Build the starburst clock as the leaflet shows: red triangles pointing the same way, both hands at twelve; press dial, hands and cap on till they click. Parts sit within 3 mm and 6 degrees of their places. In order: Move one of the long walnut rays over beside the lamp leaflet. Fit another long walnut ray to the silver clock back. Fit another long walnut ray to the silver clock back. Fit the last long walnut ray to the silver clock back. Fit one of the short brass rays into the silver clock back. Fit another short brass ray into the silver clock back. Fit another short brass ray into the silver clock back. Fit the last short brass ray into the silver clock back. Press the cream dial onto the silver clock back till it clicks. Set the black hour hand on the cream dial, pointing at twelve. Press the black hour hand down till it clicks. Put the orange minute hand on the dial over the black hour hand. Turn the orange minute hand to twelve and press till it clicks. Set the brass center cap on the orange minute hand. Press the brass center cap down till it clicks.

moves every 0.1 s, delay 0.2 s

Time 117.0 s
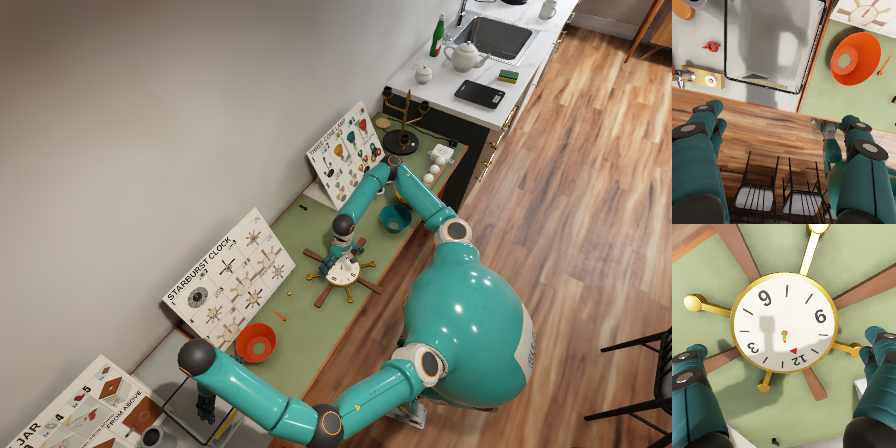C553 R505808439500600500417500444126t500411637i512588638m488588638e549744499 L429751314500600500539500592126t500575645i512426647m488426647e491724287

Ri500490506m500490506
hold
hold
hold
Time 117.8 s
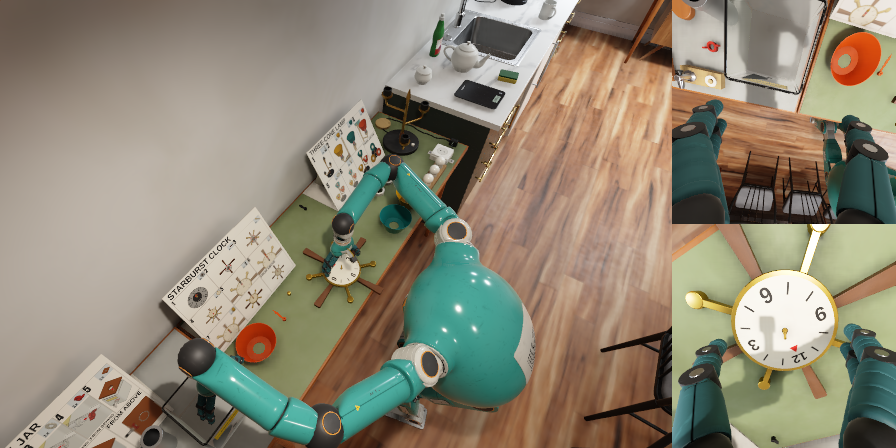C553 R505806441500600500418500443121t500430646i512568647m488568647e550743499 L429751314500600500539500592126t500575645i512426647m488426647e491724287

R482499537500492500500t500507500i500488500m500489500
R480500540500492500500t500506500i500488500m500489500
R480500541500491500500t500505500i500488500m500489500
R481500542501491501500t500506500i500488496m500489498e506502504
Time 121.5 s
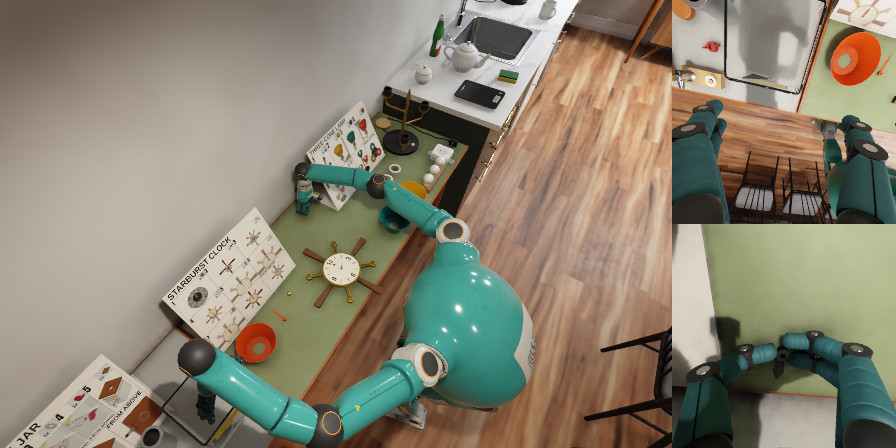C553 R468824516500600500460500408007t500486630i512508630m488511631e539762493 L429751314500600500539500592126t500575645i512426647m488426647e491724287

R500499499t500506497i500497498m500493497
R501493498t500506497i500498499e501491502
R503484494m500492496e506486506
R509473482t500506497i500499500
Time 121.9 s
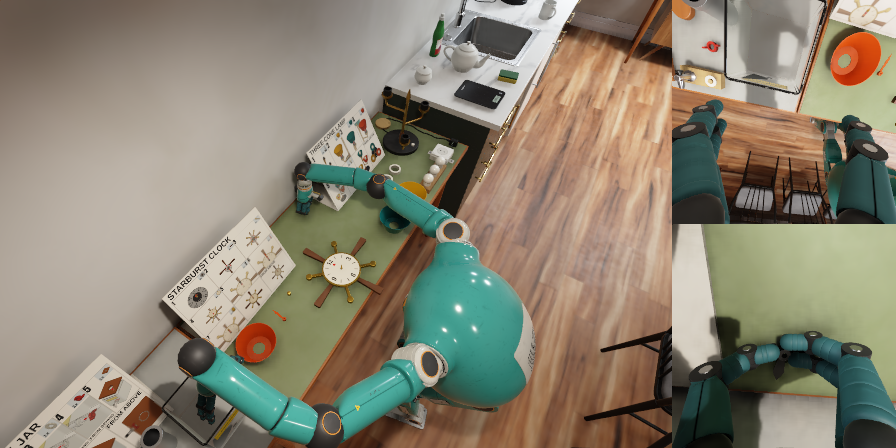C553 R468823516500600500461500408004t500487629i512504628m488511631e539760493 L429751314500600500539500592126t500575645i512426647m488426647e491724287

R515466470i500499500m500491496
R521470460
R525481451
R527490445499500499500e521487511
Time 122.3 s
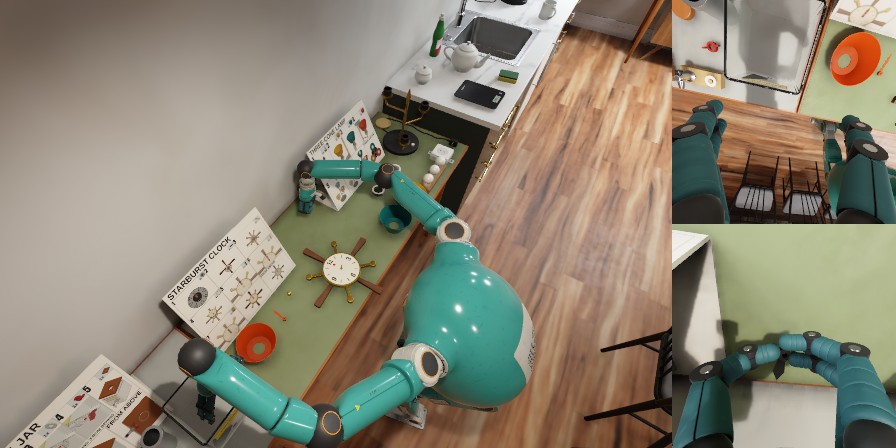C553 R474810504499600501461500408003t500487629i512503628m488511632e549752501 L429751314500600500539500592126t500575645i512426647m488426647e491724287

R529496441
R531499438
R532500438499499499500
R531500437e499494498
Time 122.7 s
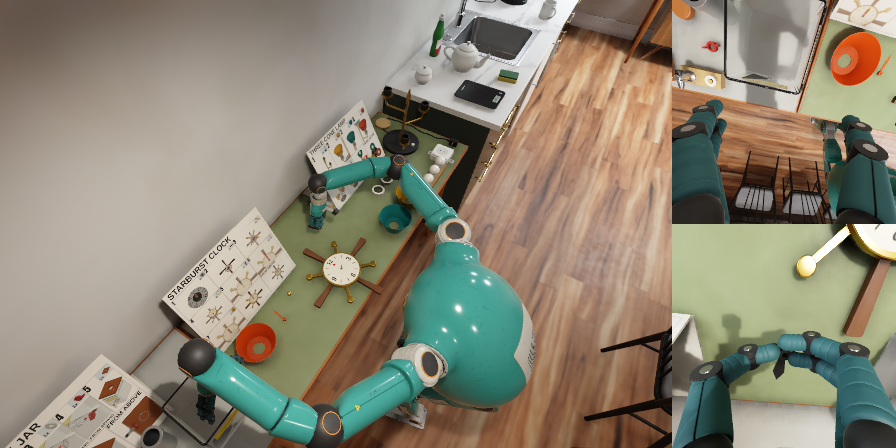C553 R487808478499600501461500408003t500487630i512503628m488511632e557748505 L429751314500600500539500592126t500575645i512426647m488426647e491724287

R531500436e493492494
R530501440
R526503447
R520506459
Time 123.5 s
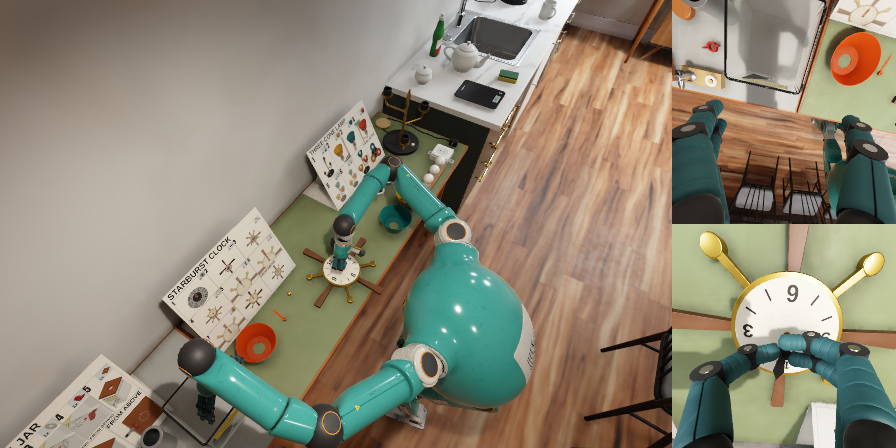C553 R506810439500600500461500408003t500487630i512503628m488511632e549746499 L429751314500600500539500592126t500575645i512426647m488426647e491724287

hold
hold
hold
hold
hold
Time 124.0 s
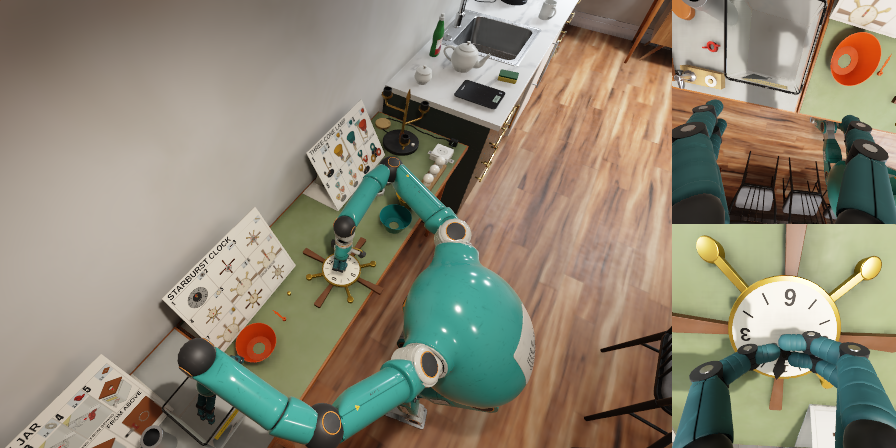C553 R506810439500600500461500408003t500487630i512503628m488511632e549746499 L429751314500600500539500592126t500575645i512426647m488426647e491724287

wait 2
R500501500500499500500
R500502499500498500500
R499503499
R499503500
R500502500
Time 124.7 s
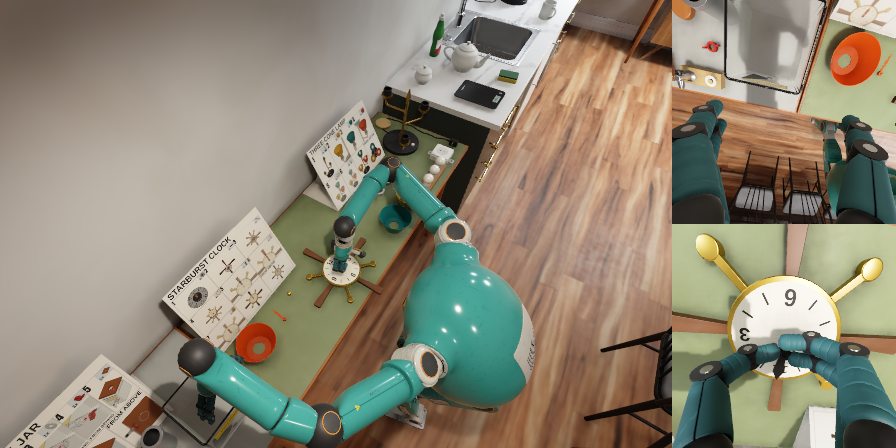C553 R506811438500600500463500407003t500487630i512503628m488511632e549747499 L429751314500600500539500592126t500575645i512426647m488426647e491724287

R500502500
R500503500
R500503500
hold
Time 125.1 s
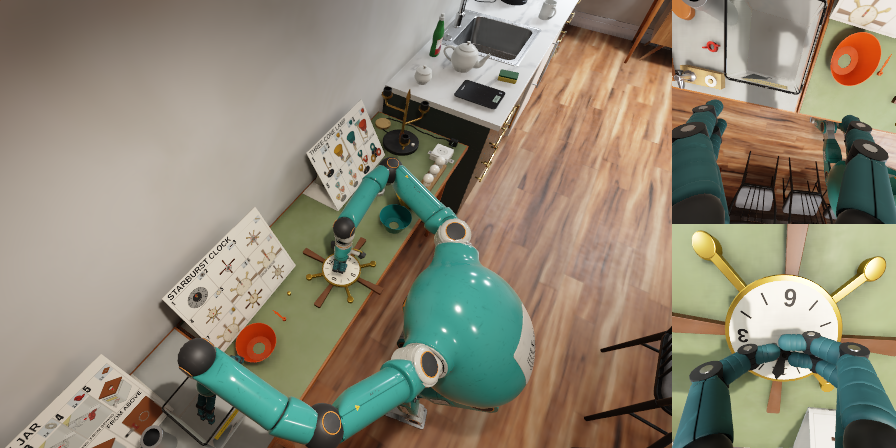C553 R506812438500600500463500407003t500487630i512503628m488511632e549747499 L429751314500600500539500592126t500575645i512426647m488426647e491724287

hold
hold
R500504500
R500508500
R500510500
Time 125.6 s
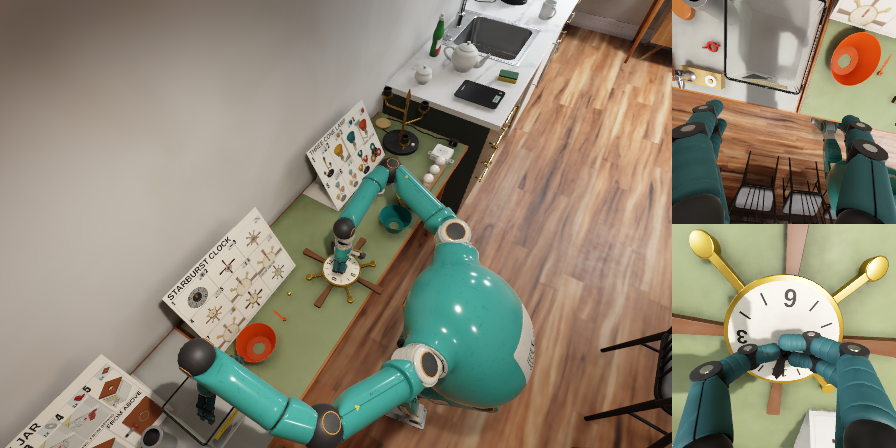C553 R506813438500600500463500407003t500487630i512503628m488511632e549748499 L429751314500600500539500592126t500575645i512426647m488426647e491724287

R500509500
R500507500
R500505500t500505498m500490494
R500503500
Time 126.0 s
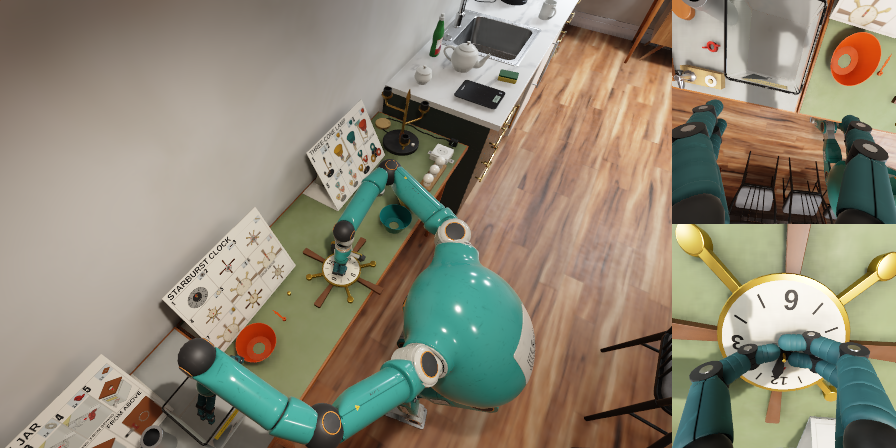C553 R506817438500600500463500407003t500487630i512503628m488511632e548750499 L429751314500600500539500592126t500575645i512426647m488426647e491724287

hold
hold
Rt500504498m500492495
R500499501t500501499m500497498
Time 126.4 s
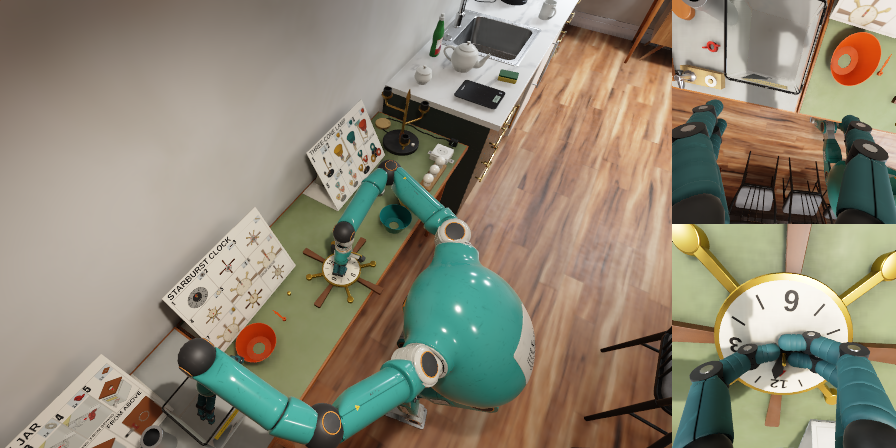C553 R506818438500600500463500407003t500487630i512503628m488511631e548750499 L429751314500600500539500592126t500575645i512426647m488426647e491724287

Rt500499500i500501500m500501500
R500499500t500498500i500502500m500502500
R500496500t500496500i500504500m500503500
R500492500t500495500i500505500m500504500
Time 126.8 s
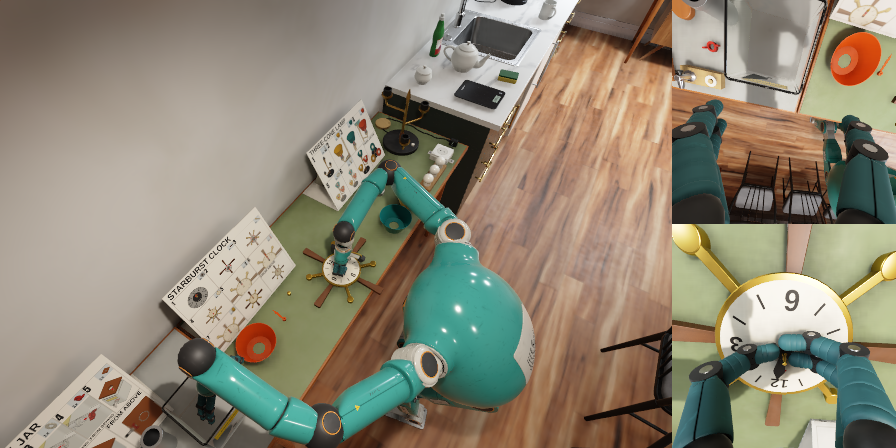C553 R506818439500600500463500407005t500486630i512504628m488512632e548750500 L429751314500600500539500592126t500575645i512426647m488426647e491724287

R500492500t500497500i500509502
R500495500t500500499i500508502m500502499
Ri500506502
R500499500i500504501m500500499
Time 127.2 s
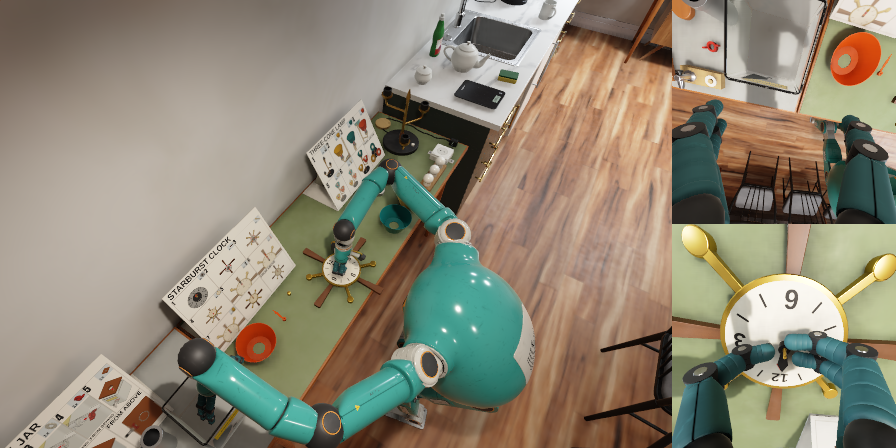C553 R506815439500600500463500407014t500482630i512512629m488516632e548749500 L429751314500600500539500592126t500575645i512426647m488426647e491724287

Ri500502501
hold
Rt500505501i500497501m500496500
R501501499i500496500m500495500e500496499
Rt500505500i500495500m500495500
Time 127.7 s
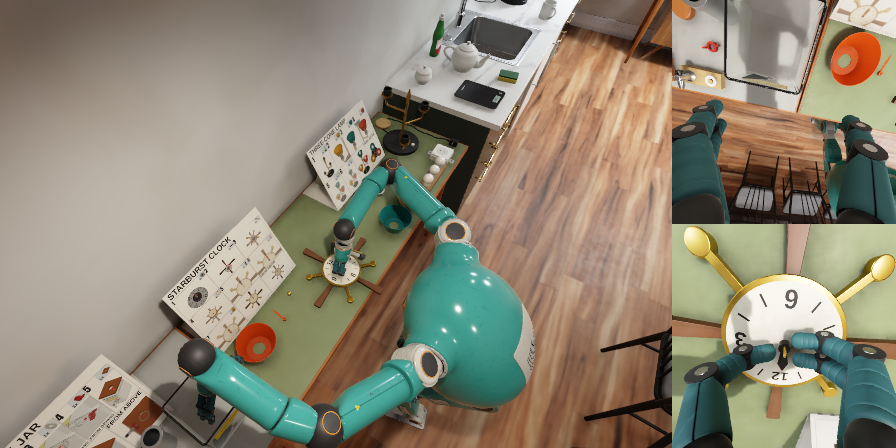C553 R506814439500600500463500407014t500484629i512515630m488515631e549749500 L429751314500600500539500592126t500575645i512426647m488426647e491724287

R501501500t500500499i500499499m500499499
R501502500t500502498i500498499m500498499
R500504500t500499500i500499500m500499500
R500505500t500502499i500498499m500497499
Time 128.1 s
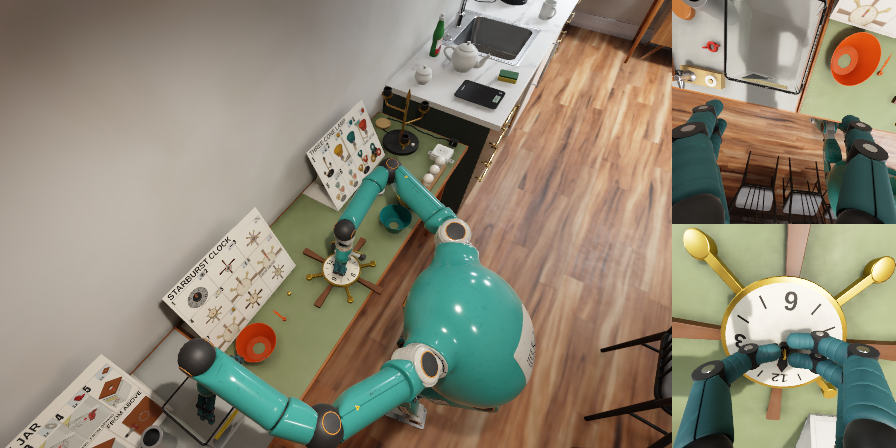C553 R507815438500600500463500407006t500488629i512511630m488511630e549748499 L429751314500600500539500592126t500575645i512426647m488426647e491724287

Rt500504498i500496499m500496499
Rt500501500i500500501m500500501
Rt500502500i500499500m500499500
Rt500499502i500501501m500501501
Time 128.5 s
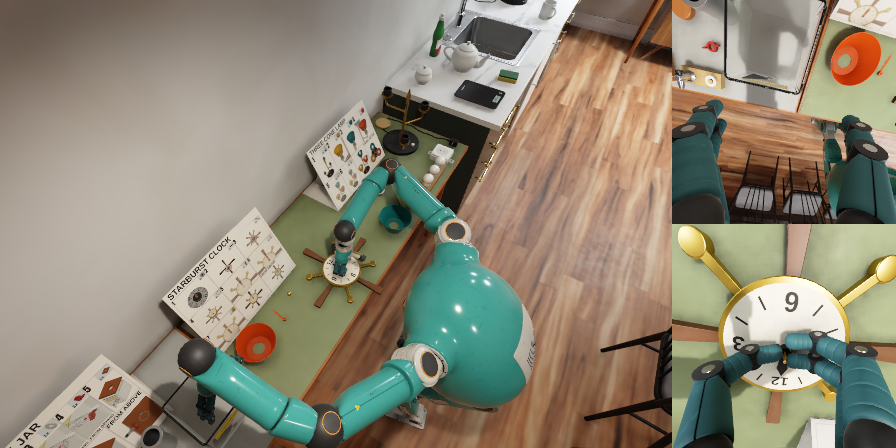C553 R507816438500600500463500407000t500491627i512508629m488508630e548749499 L429751314500600500539500592126t500575645i512426647m488426647e491724287

hold
Rm500502501
Rt500499501m500502501
R500501500t500498501
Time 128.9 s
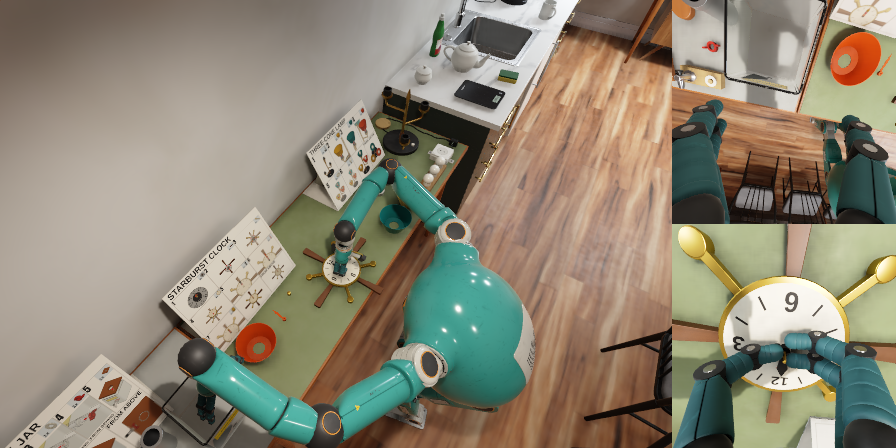C553 R507816438500600500463500407001t500490629i512509630m488509630e548749499 L429751314500600500539500592126t500575645i512426647m488426647e491724287

Rm500501501
hold
hold
hold
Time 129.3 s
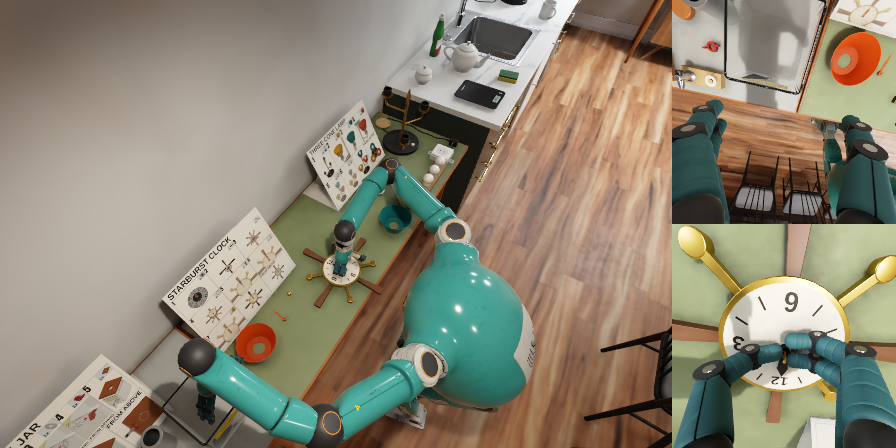C553 R507816438500600500463500407003t500490629i512509630m488509630e548749499 L429751314500600500539500592126t500575645i512426647m488426647e491724287

hold
R500502500m500501502
Rt500499502
R500503500
Rm500502502
Rt500498502
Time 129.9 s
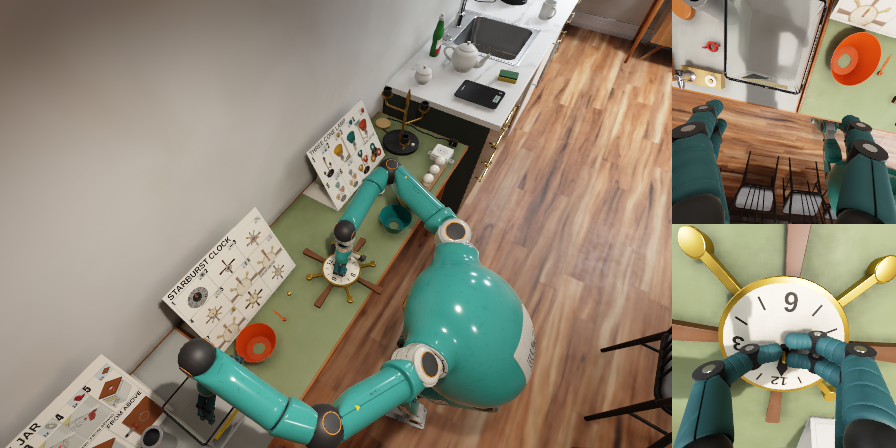C553 R507816438500600500463500407002t500490629i512509630m488509631e548749499 L429751314500600500539500592126t500575645i512426647m488426647e491724287

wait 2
R500503500500502500500
R500503500500503500500
R500504500
R500506500500501499500
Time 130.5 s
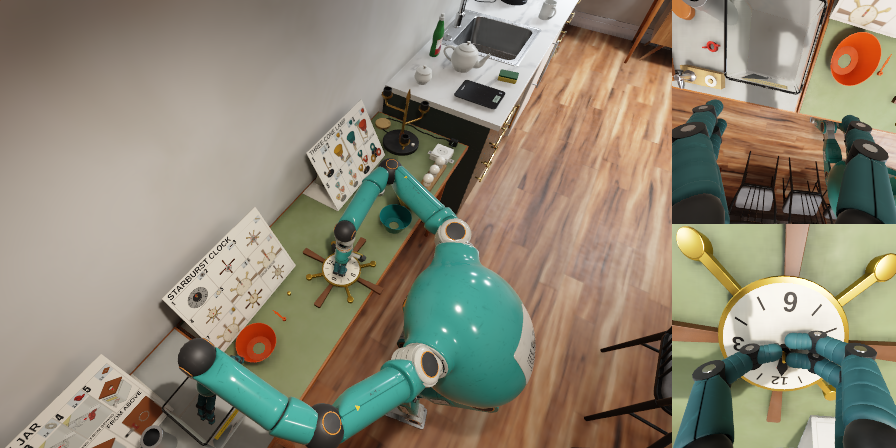C553 R507816438499600500461500408003t500489629i512509630m488509631e548749499 L429751314500600500539500592126t500575645i512426647m488426647e491724287

R500507500
R501508501m500503502
R501509501
hold
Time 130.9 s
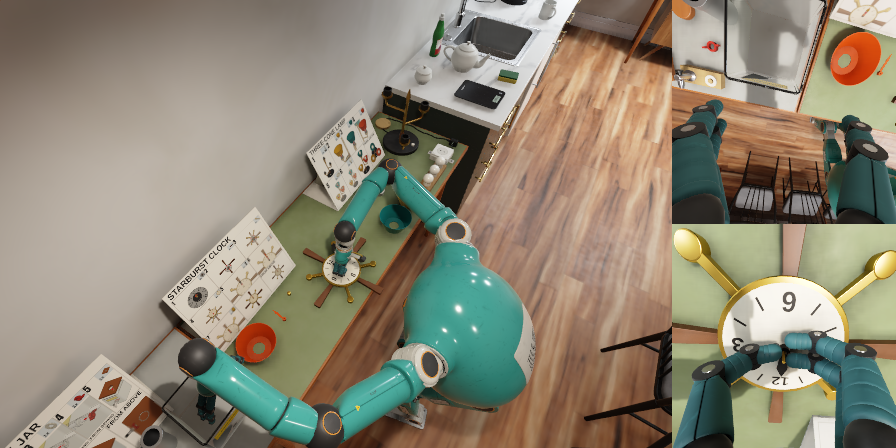C553 R507816438499600500460500408003t500489629i512509630m488509630e548749499 L429751314500600500539500592126t500575645i512426647m488426647e491724287

R500508500
hold
Rt500498504
Rm500503504
Rt500492504i500506500m500509504
R500502500t500483505i500513500m500517503
R501496500t500480505m500520503
R500491500t500487502
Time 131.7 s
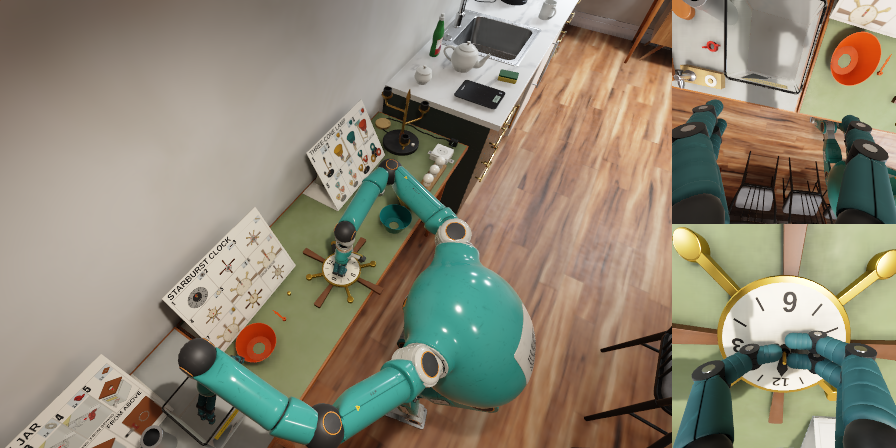C553 R507817438499600500460500408005t500489628i512512630m488510629e548749499 L429751314500600500539500592126t500575645i512426647m488426647e491724287

R500486500t500499498m500502499
R500486500t500505497m500495498
R500487500
R497489497500496500500
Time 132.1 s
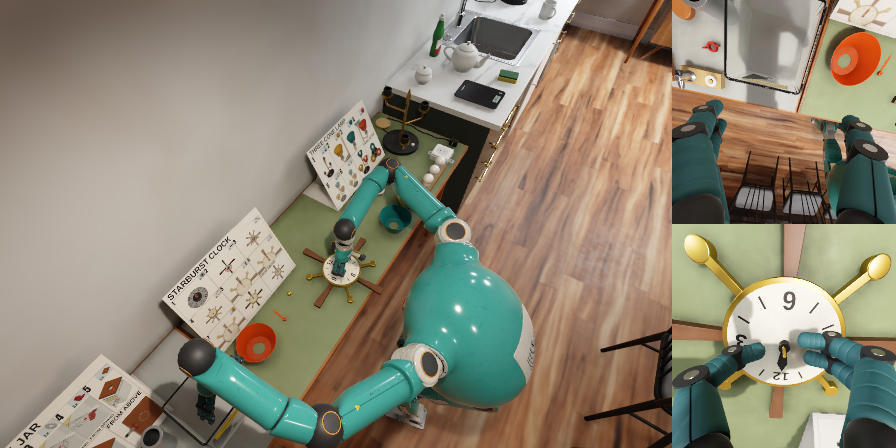C553 R507812438500600500460500408033t500474631i512522630m488527632e549747499 L429751314500600500539500592126t500575645i512426647m488426647e491724287

R492492492500490500500
R482495483500477500500
R472497474500464500500e471501474
R466499467500455501500e467504468
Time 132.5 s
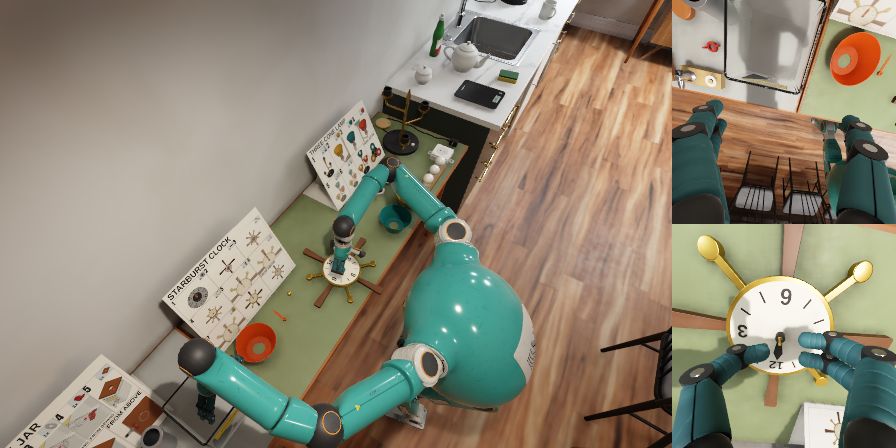C553 R504808436500600500471500404028t500477630i512522630m488522631e545746496 L429751314500600500539500592126t500575645i512426647m488426647e491724287

R462500464500450501500e465506461
R462501464500449501500e467506459
R462500464500449501500
R462500464500450501500
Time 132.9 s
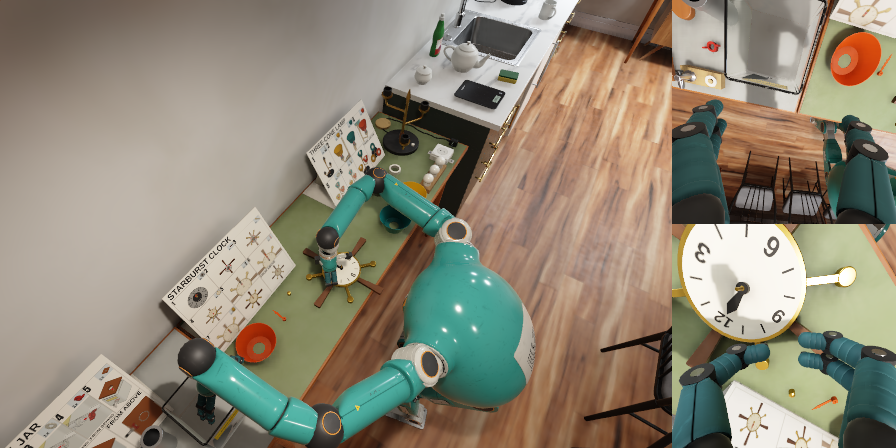C553 R488808421501600500540500408028t500477630i512522630m488522631e530748480 L429751314500600500539500592126t500575645i512426647m488426647e491724287

R462501464500450501500
R462505464500449501500e480507448
R463510465500451502500e484509447
R466520469500455502500e489515450
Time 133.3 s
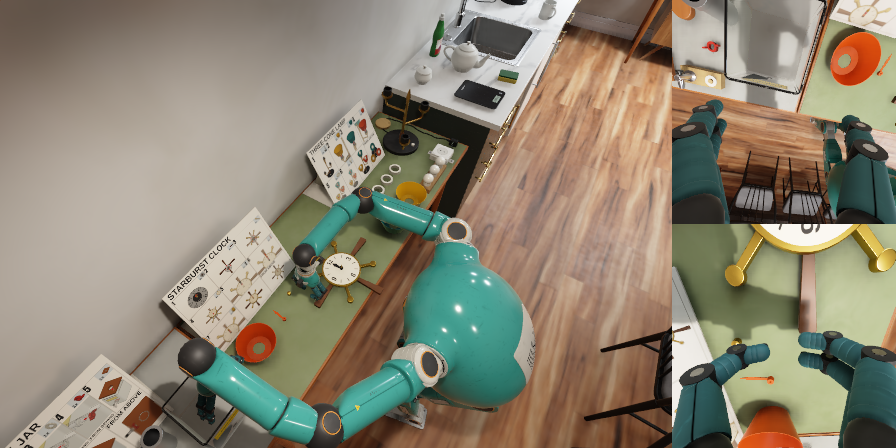C553 R471808405501600500593499462028t500477630i512522630m488522631e519752458 L429751314500600500539500592126t500575645i512426647m488426647e491724287

R472528474500462501500e494518454
R481524484500476501500e497513467
R490514492500488502500
R496506497
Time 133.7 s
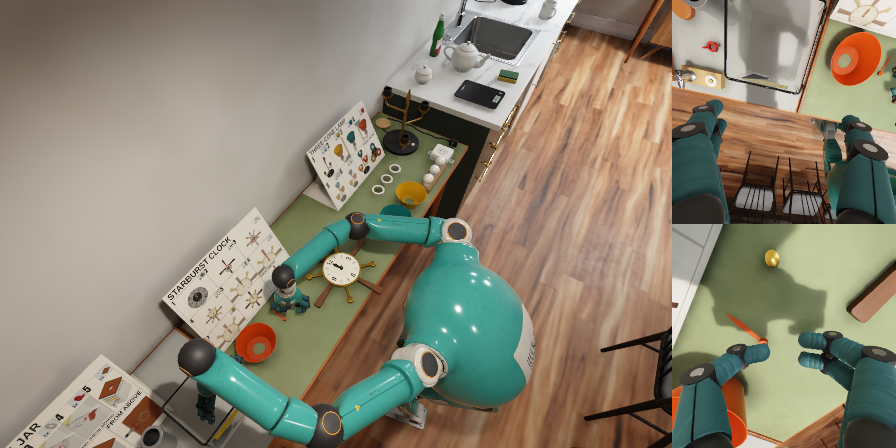C553 R458817392502600500597498523028t500477630i512522630m488522631e516758437 L429751314500600500539500592126t500575645i512426647m488426647e491724287

R499502500500499501500
hold
hold
hold
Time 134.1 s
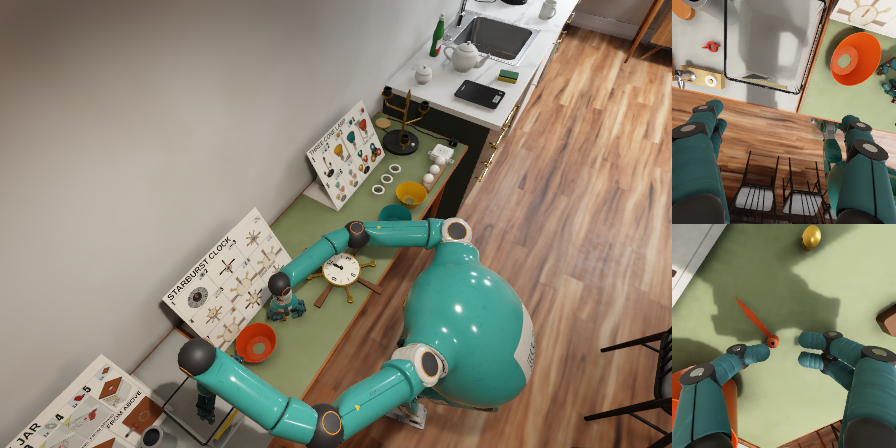C553 R456820391500600500595500530028t500477630i512522630m488522631e516759436 L429751314500600500539500592126t500575645i512426647m488426647e491724287

R496501497500499500500
R494501495500498500500
R494501494500498500500
R495501496500498500500
hold
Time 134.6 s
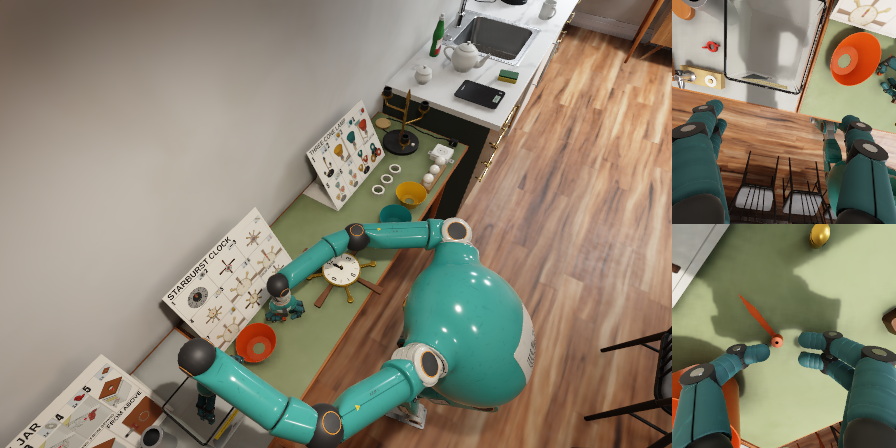C553 R454820390500600500595500532028t500477630i512522630m488522631e516760432 L429751314500600500539500592126t500575645i512426647m488426647e491724287

hold
hold
R499506500t500503500i500495500m500495500
R499511500
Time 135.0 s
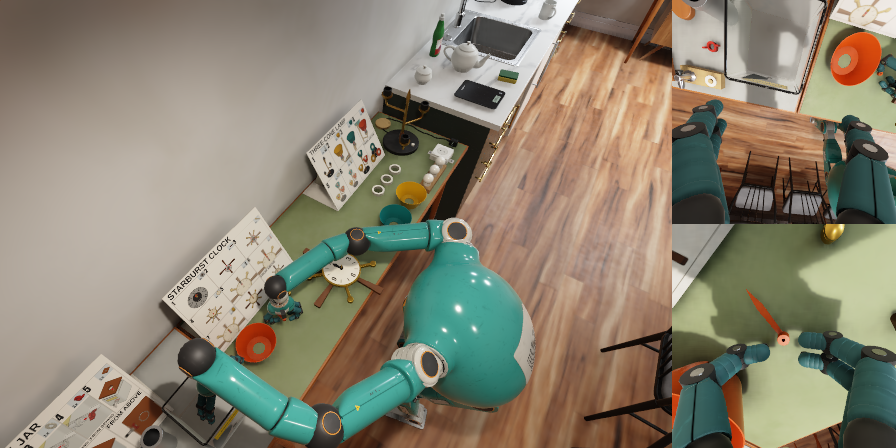C553 R454820389500600500594500533028t500477630i512522630m488522631e516760430 L429751314500600500539500592126t500575645i512426647m488426647e491724287

R500510500t500503500m500495500
R500506500t500503499i500495500m500495500
Rt500503499i500495500m500495500
R500501500t500504500m500495500
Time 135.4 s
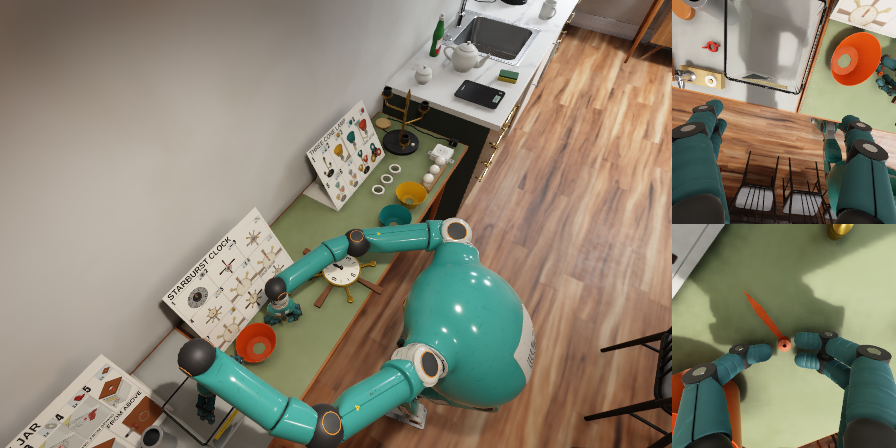C553 R453824389500600500594500533020t500480630i512517630m488517631e516762430 L429751314500600500539500592126t500575645i512426647m488426647e491724287

Ri500495500m500495500
Rt500504500i500495500m500495500
Rt500504500i500495500m500495500
Rt500504500i500495500m500495500
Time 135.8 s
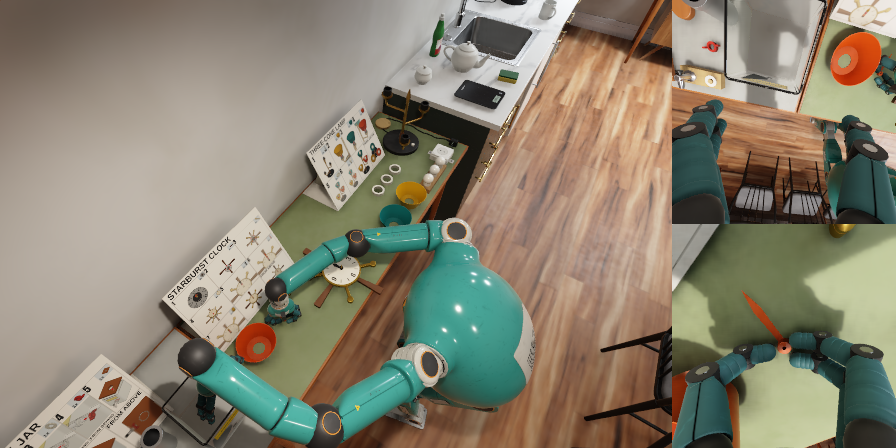C553 R453824389500600500594500533010t500484630i512512630m488511631e516762430 L429751314500600500539500592126t500575645i512426647m488426647e491724287

Rt500499500i500501500m500495500
Rt500501498i500498498m500499499
Rt500504497i500496497m500499498
Rt500503498i500497498
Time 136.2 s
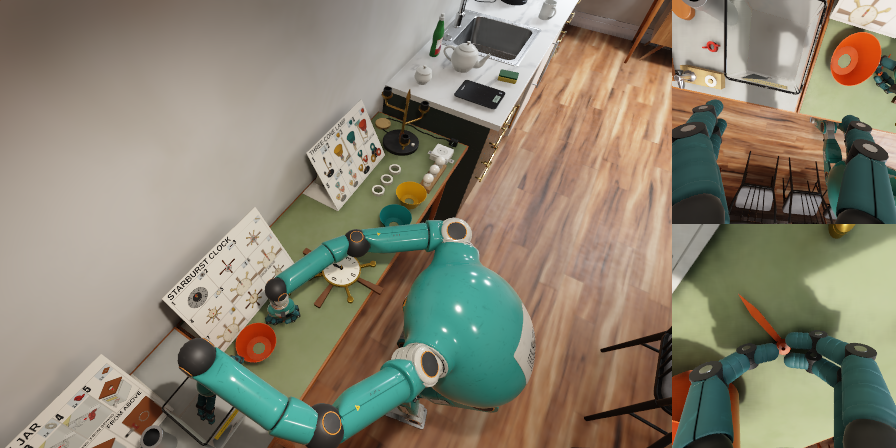C553 R453824389500600500594500533005t500485630i512510631m488506631e516762430 L429751314500600500539500592126t500575645i512426647m488426647e491724287

Rt500503499i500496499
Rt500502500
Rm500500501
hold
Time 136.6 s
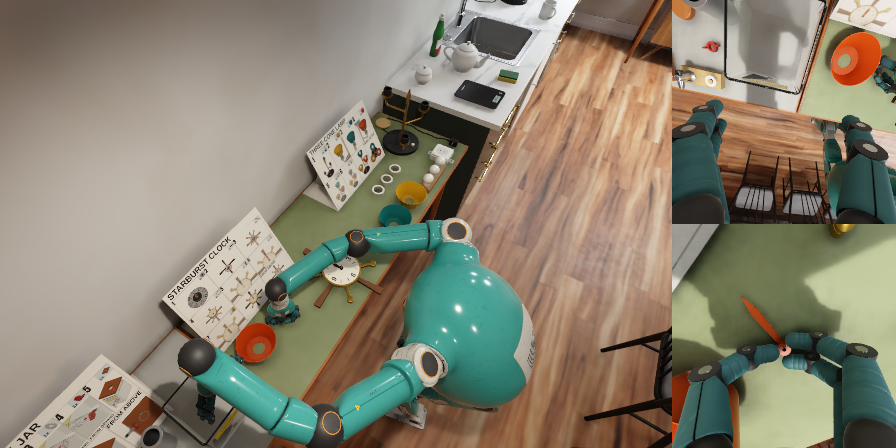C553 R453824389500600500594500533003t500487629i512510630m488505629e516762430 L429751314500600500539500592126t500575645i512426647m488426647e491724287

hold
R502493501
R505484504500499500500
R514473515499498500500t500503499i500496498m500499499
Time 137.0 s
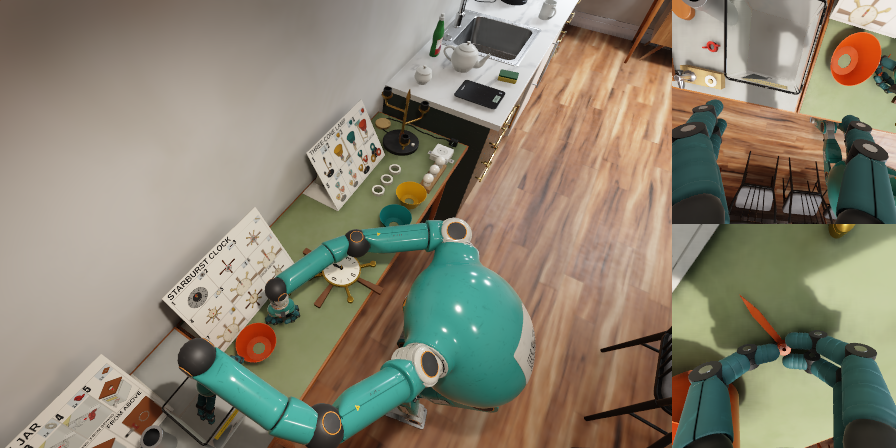C553 R453824389500600500594500533003t500487629i512509631m488505630e516762430 L429751314500600500539500592126t500575645i512426647m488426647e491724287

R524466524499498500500
R532470533500497500500e508480559
R540480539500496500500t500503499i500495498m500498500e514485564
R545489545500496499500t500504498i500494497m500498499e520492565
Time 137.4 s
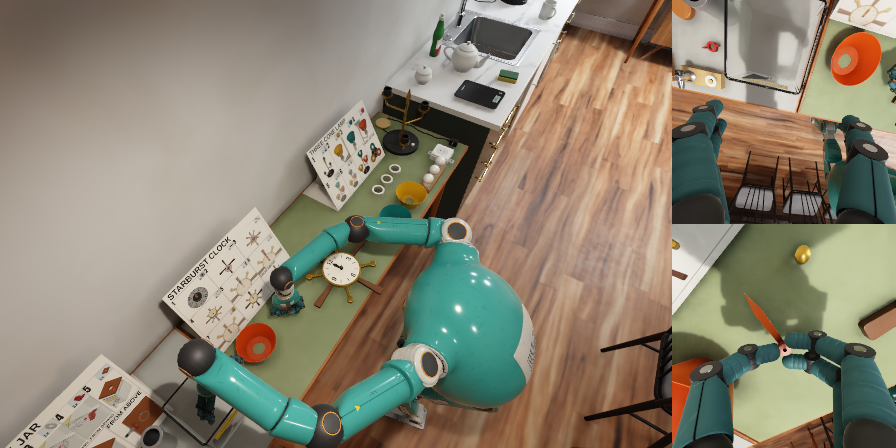C553 R461812397499600500593501536002t500488629i512509631m488505629e517754451 L429751314500600500539500592126t500575645i512426647m488426647e491724287

R548495549500496499500t500505498m500498499e527496565
R550500550500496499500t500505497i500493496m500498499e533498562
R550501550500496498500t500505497e538500558
R548501548500495498500t500506497i500492496m500498499e540499550
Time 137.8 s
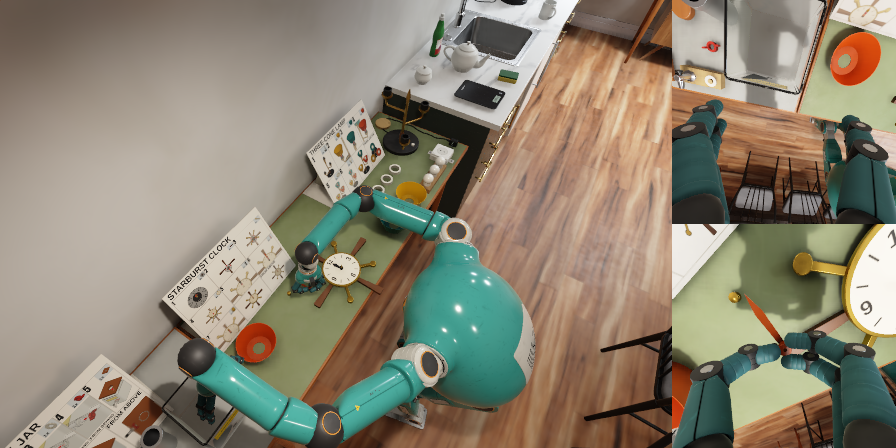C553 R481807417498600500591502542001t500488629i512509631m488504629e529751479 L429751314500600500539500592126t500575645i512426647m488426647e491724287

R542504542500496499500e540499542
R532505532500497499500
R519507518t500505498m500499500
R508506508t500504498i500493496m500500501
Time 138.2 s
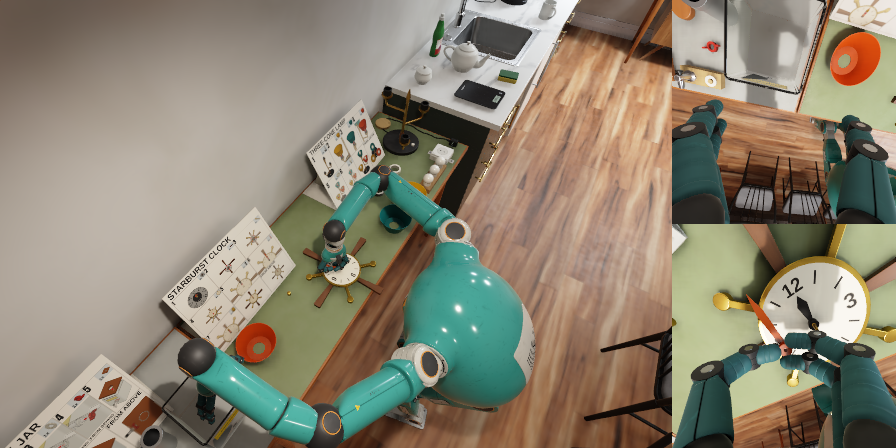C553 R501808436499600500588501547000t500489629i512509631m488503629e546751498 L429751314500600500539500592126t500575645i512426647m488426647e491724287

R503504503
hold
hold
hold
